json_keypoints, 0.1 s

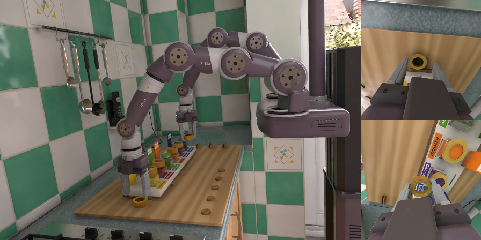R 481 -156 134, 0 1 -100, 88 47 1, 51. L 545 301 62, 1 0 -100, 99 -11 1, 66. Base. Camera 122 1064 443, 30 -94 -18, -95 -29 -10
{"right": {"points": [481.3, -157.2, 254.1, 450.0, -172.3, 133.9, 512.6, -138.9, 134.3]}, "left": {"points": [544.5, 300.8, 181.8, 588.1, 296.6, 62.2, 502.9, 305.8, 61.5]}, "base": [0.0, 0.0, 0.000]}

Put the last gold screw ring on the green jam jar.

{"right": {"points": [508.1, -195.4, 253.2, 488.8, -218.0, 133.0, 528.4, -171.5, 133.4]}, "left": {"points": [544.2, 300.9, 181.9, 587.8, 296.6, 62.2, 502.5, 305.9, 61.6]}, "base": [0.1, 0.0, 0.000]}
